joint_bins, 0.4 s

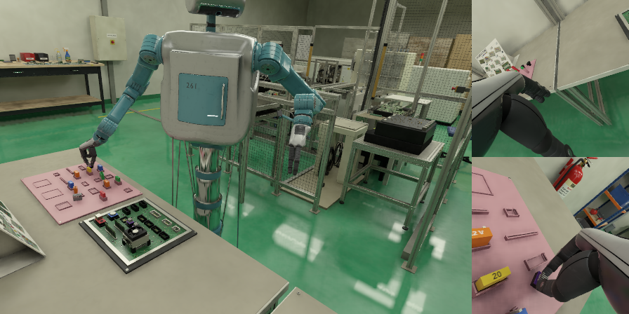R joints -49 35 14 104 -5 -66 110, 93 -563 26, -1 -4 -100, -5 -100 4, 0, tips 15 35 124, 16 56 125, 7 44 70. L joints -44 37 33 144 41 -67 14, 256 376 229, 0 0 -100, -100 0 0, 96, tips 15 12 123, 21 -106 124, 4 -106 125. Torso joints 504. Base. Camera 1206 347 622, -91 -16 -38, -20 98 6

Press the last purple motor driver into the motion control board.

126 128 129 130 129 127 128 0 128 128 128 128 128 128 128 128 125 128 128 128 128 128 128 128 255 128 128 128 128 128 128 128 128 128 128 128 128 128
